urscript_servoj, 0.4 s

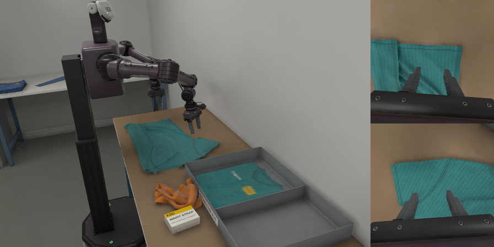R joints 91 43 -114 101 -66 -12 19, 488 -217 937, 14 -7 -99, -80 -60 -7, 56. L joints 81 63 -103 118 -74 -13 54, 369 260 937, -2 0 -100, 100 2 -2, 45. Torso joints 834. Base. Camera 14 -1662 1645, 25 88 -40, 95 -30 -5
servoj([1.5905, 0.7575, -1.9869, 1.7553, -1.1497, -0.2122, 0.3367]) # right
rq_move(126) # right
servoj([1.4103, 1.1077, -1.7971, 2.0536, -1.2874, -0.2183, 0.9458]) # left
rq_move(151) # left
set_torso([0.834])
set_base([0.000, 0.000, 0.0000])

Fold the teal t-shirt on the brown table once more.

servoj([1.5845, 0.6722, -2.0520, 1.6344, -1.0356, -0.2272, 0.0522]) # right
rq_move(119) # right
servoj([1.3820, 1.0630, -1.8031, 1.9366, -1.2463, -0.2004, 0.8724]) # left
set_base([0.000, 0.000, -0.0001])
